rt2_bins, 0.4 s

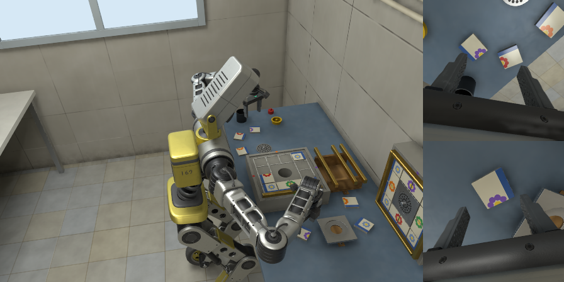R 348 -300 65, 0 0 -100, 86 51 0, 74. L 319 377 162, 0 0 -100, -91 -41 0, 74. Base. Camera -69 -1103 1161, 8 79 -61, 98 -16 -8

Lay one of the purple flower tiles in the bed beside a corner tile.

0 127 132 108 128 128 172 83 128 128 128 128 128 128 84 128 128 128
